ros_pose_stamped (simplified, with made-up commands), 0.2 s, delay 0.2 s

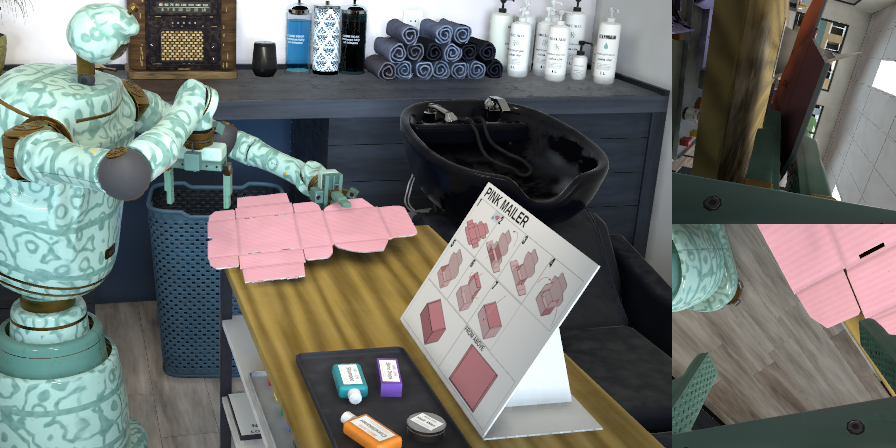R 410 -126 133, 0 6 -100, 100 2 0, 110. L 671 187 45, 55 -83 -6, 4 -5 100, 7. Base. Camera 996 -1985 741, -15 94 -32, 98 17 4
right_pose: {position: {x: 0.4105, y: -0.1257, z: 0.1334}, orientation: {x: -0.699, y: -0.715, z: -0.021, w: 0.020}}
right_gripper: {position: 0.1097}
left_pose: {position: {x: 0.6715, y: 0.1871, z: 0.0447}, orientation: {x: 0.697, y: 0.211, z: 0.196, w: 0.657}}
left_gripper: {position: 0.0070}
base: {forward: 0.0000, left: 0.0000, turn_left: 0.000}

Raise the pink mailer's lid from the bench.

right_pose: {position: {x: 0.4104, y: -0.1256, z: 0.1333}, orientation: {x: -0.699, y: -0.715, z: -0.022, w: 0.020}}
left_pose: {position: {x: 0.6714, y: 0.1871, z: 0.0448}, orientation: {x: 0.697, y: 0.211, z: 0.195, w: 0.657}}
left_gripper: {position: 0.0000}
base: {forward: 0.0000, left: -0.0002, turn_left: 0.000}
